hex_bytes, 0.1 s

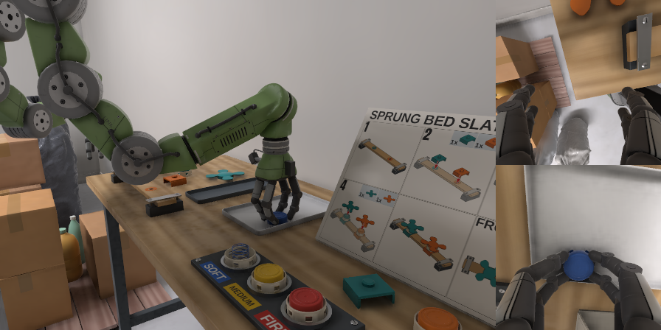R 57 323 826, 0 100 0, 77 0 64, 28, tips 19 -21 146, 18 23 146, -18 23 146, -18 -22 146. L -547 259 1324, 0 100 0, 31 0 -95, 126, tips 18 74 147, 18 -74 147, -18 -74 147, -18 74 147. Base. Camera 347, -1 24 97, 100 3 0

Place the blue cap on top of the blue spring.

7EE7E0758800800800E4C800800800800800800800800800800800800800800800800800800000800800800800800800800800800800800800800800800
